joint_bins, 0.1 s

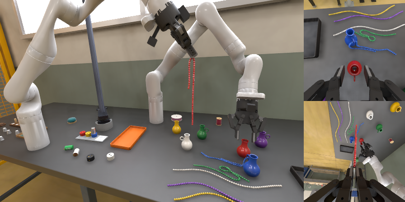R joints 70 40 40 43 -33 69 19, 476 289 421, 32 48 -82, -87 49 -5, 4. L joints -46 43 -10 99 -36 42 -67, 535 520 87, 34 -37 -87, -73 -69 0, 46. Camera 883 -5 397, -90 34 -28, 36 93 -5

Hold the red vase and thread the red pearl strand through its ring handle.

128 128 128 128 128 128 128 0 129 129 128 128 127 126 128 137
